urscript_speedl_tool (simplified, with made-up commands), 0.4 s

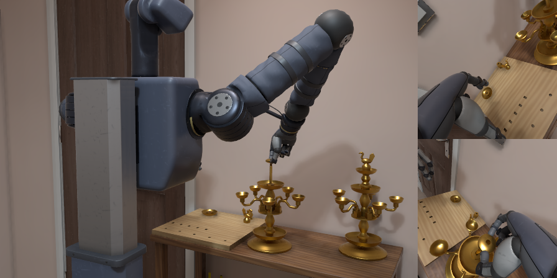R 208 245 1409, -26 97 1, 6 1 100, 18, tips 17 23 107, 18 69 108, 6 45 63, -10 43 56, -22 42 51. L -85 286 1542, 0 100 0, -84 0 -55, 96, tips 15 11 123, 24 -103 125, 6 -105 125, -10 -41 66, -22 -39 60. Base. Camera 529, 0 12 99, 100 0 0

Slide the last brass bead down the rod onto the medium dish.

right: speedl(in_tool([-0.003, 0.001, 0.009, 0.00, 0.00, 0.00]), a=5)
right: rq_move(246)
right: set_thumb([0.000, 0.000, 0.000])
right: set_index([0.000, 0.000, 0.000])
right: set_middle([0.000, 0.000, 0.000])
right: set_ring([0.000, 0.000, 0.000])
right: set_little([0.000, 0.000, 0.000])
left: speedl(in_tool([0.000, 0.000, 0.000, 0.00, 0.00, 0.00]), a=5)
left: rq_move(0)
left: set_thumb([0.000, 0.000, 0.000])
left: set_index([0.000, 0.000, 0.000])
left: set_middle([0.000, 0.000, 0.000])
left: set_ring([0.000, 0.000, 0.000])
left: set_little([0.000, 0.000, 0.000])
set_base([0.000, 0.000, 0.000])
